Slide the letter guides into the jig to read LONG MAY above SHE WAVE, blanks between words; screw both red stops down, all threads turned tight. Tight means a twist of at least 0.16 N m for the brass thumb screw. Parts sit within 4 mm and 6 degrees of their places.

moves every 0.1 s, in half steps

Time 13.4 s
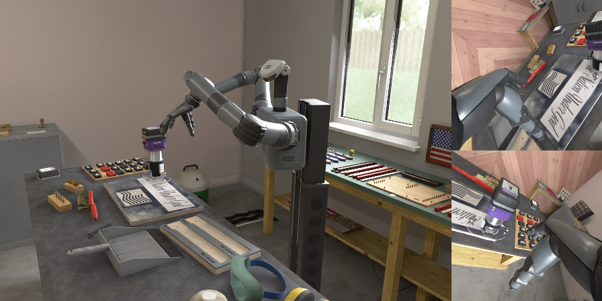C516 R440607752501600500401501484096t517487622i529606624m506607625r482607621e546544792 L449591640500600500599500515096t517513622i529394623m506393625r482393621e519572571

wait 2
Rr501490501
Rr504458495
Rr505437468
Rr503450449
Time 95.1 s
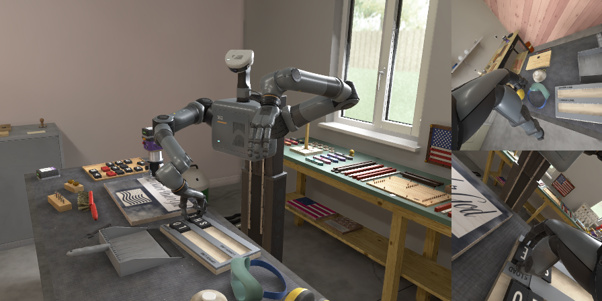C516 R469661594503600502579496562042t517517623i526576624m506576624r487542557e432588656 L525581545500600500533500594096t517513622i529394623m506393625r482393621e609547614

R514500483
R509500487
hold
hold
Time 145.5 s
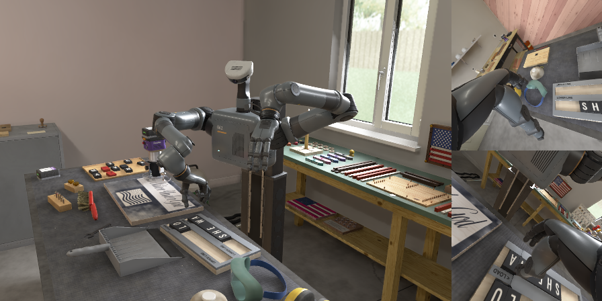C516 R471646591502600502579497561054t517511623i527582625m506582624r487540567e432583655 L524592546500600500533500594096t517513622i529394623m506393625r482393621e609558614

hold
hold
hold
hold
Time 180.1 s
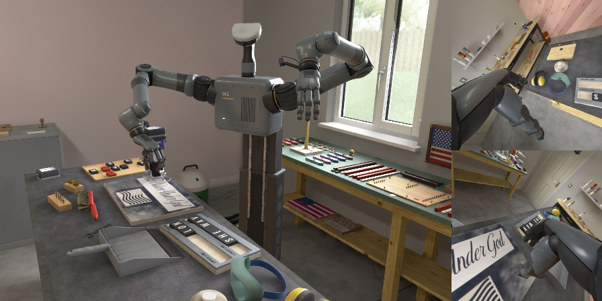C516 R423622631502600499578497437054t517511623i527582625m506582625r487540567e402537724 L558554552500600500513500599096t517513622i529394623m506393625r482393621e627520636

R397470578500574500500
R399470579500574500500
R401472581502574501500
R403474584502574501500e564484584
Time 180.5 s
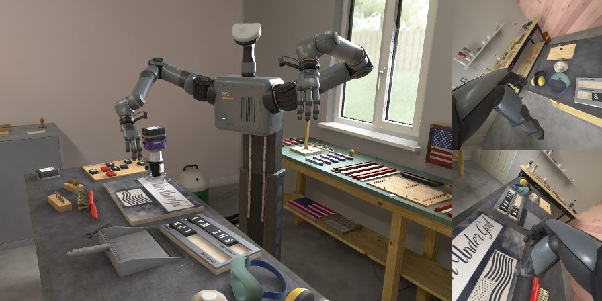C516 R401616648501600498533497406054t517511623i527582625m506582625r487540567e414531747 L558554552500600500513500599096t517513622i529394623m506393625r482393621e627520636

R404476587500574500500
R410480589500572500500
R409484593502574501500
R411488597502574501500
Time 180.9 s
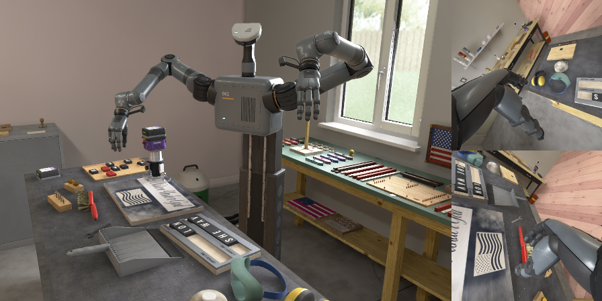C516 R381612667500600498478498402054t517511623i527582625m506582625r487540567e428527760 L559554552500600500513500599096t517513622i529394623m506393625r482393621e627520636

R416492601502574501500
R420496603502574501500e541474515
R425502606500574500500e533484512
R429508611499574502500e526494512
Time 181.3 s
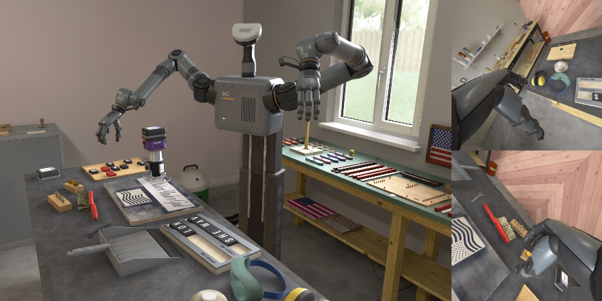C516 R363611688499600498431498428054t517511623i527582625m506582625r487540567e437522764 L559554552500600500513500599096t517513622i529394623m506393625r482393621e627520636

R431512615502572501500e518508517
R436516614500572500500
R442520615500574500500
R447526619502574501500
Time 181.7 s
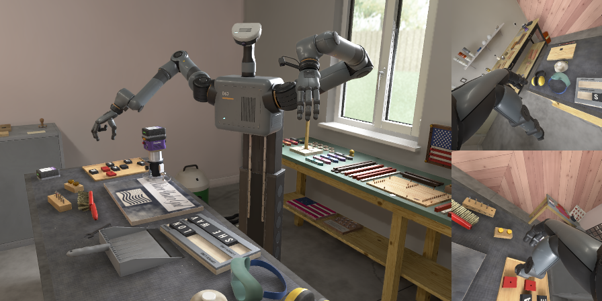C516 R350614713499600499403499474054t517511623i527582625m506582625r487540567e439524767 L558554552500600500513500599096t517513622i529394623m506393625r482393621e627520637

R453530618502572501500
R457534618502572501500e484520499
R461538620502572501500
R466542619500570500500
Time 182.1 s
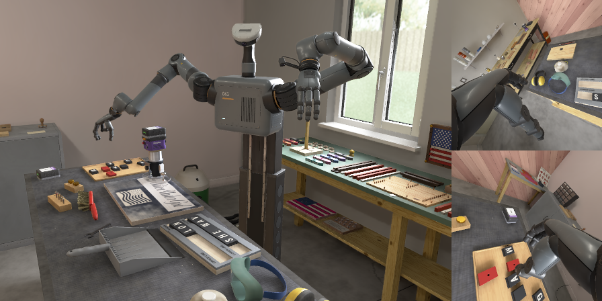C516 R340621739499600501404498527054t517511623i527582625m506582625r487540567e436528766 L559554552500600500513500599096t517513622i529394623m506393625r482393621e627520636

R470546617500570500500
R476548612502568501500
R483546602502564501500e446510462
R489540582502552501500e450506460
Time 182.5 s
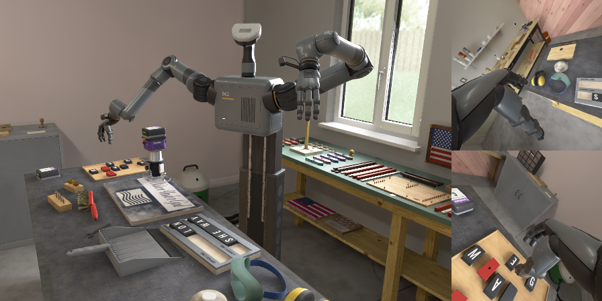C516 R335631764499600502428498570054t517511623i527582625m506582625r487540567e426530760 L558554552500600500513500599096t517513622i529394623m506393625r482393621e627520636

R495530559500536500500e460508466
R498518532500520500500
R501508513500510500500
hold
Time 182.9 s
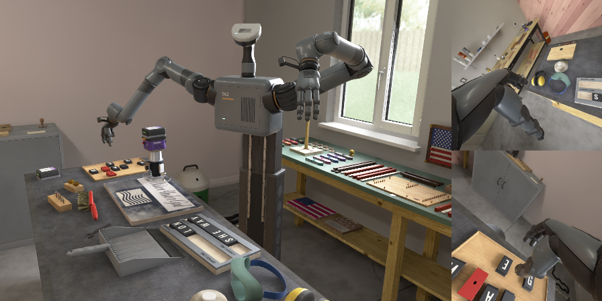C516 R334635772499600501442498582054t517511623i527582625m506582625r487540567e421531756 L558554552500600500513500599096t517513622i529394623m506393625r482393621e627520636

hold
R500500500
hold
hold
hold
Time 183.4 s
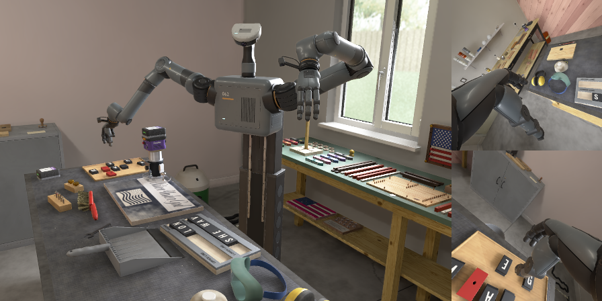C516 R334636772499600502443498582054t517511623i527582625m506582625r487540567e421531756 L558554552500600500513500599096t517513622i529394623m506393625r482393621e627520636

R500504500 L502504501
R500516500e498516499 L502514501e499512502
R500532500e500534500 L500530500e500532500
R498544499e498546499 L498546499e500544500
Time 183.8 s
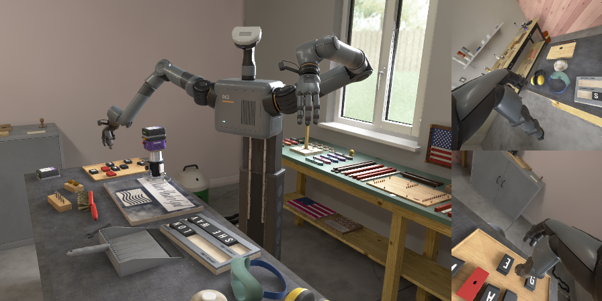C516 R335639772499600502443498582054t517511623i527582625m506582625r487540567e421535755 L559557552500600500513500599096t517513622i529394623m506393625r482393621e627523637

R498552499e495548497 L498554499e501544503
R498550499e495546497 L500550500e501542503
R501546498e497544498 L500544500e500542500
R502542501e500542500 L502540501e500542500
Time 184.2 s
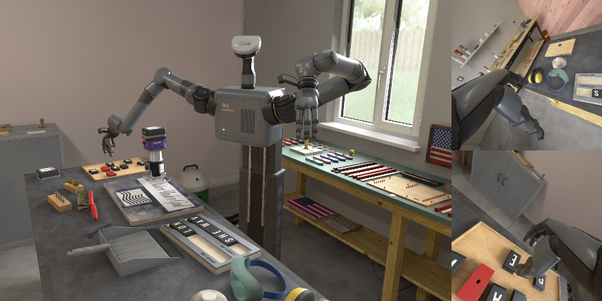C516 R334651772499600502443498582054t517511623i527582625m506582625r487540567e420545755 L558569552500600500513500599096t517513622i529394623m506393625r482393621e627533637

R502540501e500542500 L502542501e500542500
R500538500e502542501 L500540500e500542500
R500534500e506542506 L501534498e499544497
R500518500e506528506 L501518498e501532496
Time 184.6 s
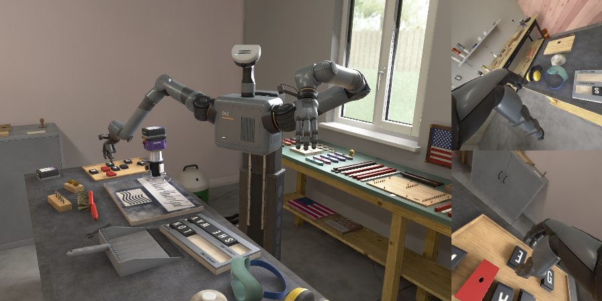C516 R334658772499600502443498582054t517511623i527582625m506582625r487540567e420554755 L559577552500600500513500599096t517513622i529394623m506393625r482393621e627542637

Re502512504 L500504500
R502500501
hold
hold
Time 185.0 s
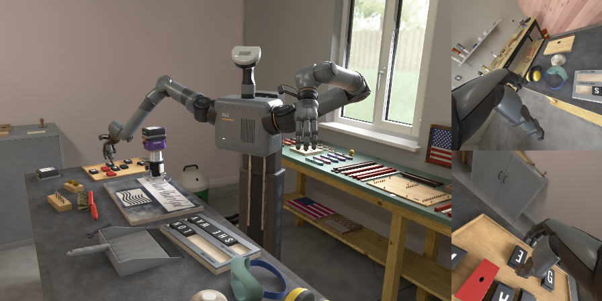C516 R334659772499600502443498582054t517511623i527582625m506582625r487540567e421555756 L559577552500600500513500599096t517513622i529394623m506393625r482393621e627544636

R500502500
R500508500501500498500
R502516501
R502520501
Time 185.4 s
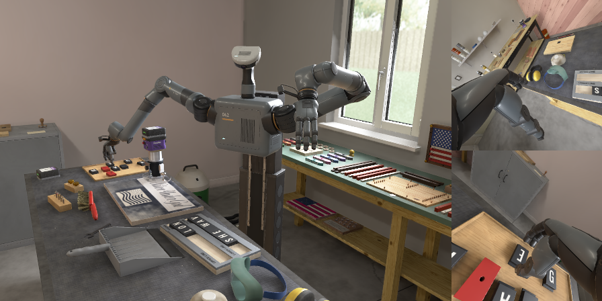C516 R335661772500600502443498582054t517511623i527582625m506582625r487540567e420555755 L559577552500600500513500599096t517513622i529394623m506393625r482393621e627544636

R503522499
R501520498
R500516500
R500508500502502501500
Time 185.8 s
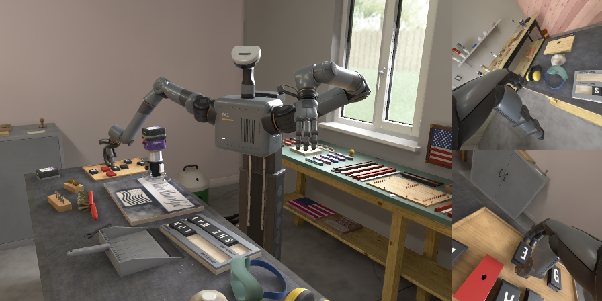C516 R335665772500600502443498582054t517511623i527582625m506582625r487540567e418557753 L559577552500600500513500599096t517513622i529394623m506393625r482393621e627544637

hold
R500500500500500500500
hold
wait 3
Rt500505500i500495500m500495500
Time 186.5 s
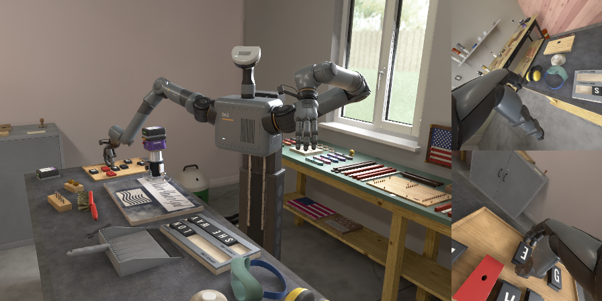C516 R335665772500600503443498582054t517511623i527582625m506582625r487540567e417557753 L559577552500600500513500599096t517513622i529394623m506393625r482393621e627544637

hold
Rt500505500i500495500m500495500
Rt500504500i500495500m500495500
Rt500499500i500498500m500498500
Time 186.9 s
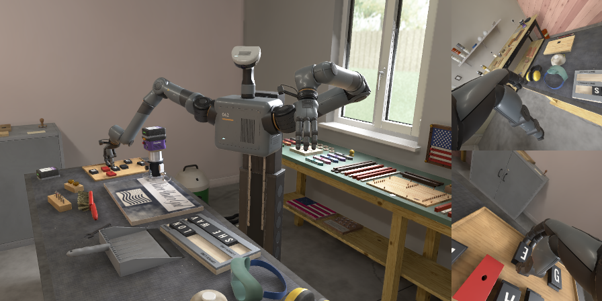C516 R335665772500600503443498582044t517515624i526576625m506576625r487540567e417557753 L559577552500600500513500599096t517513622i529394623m506393625r482393621e627544637

Rt501504500r500500499
Rt501510499i500497500m500497499r500500497
Rt501515498i500495499m500495498
R500494500t501513498r500500497
R500484500t501513498i499492499m500492498r500500497
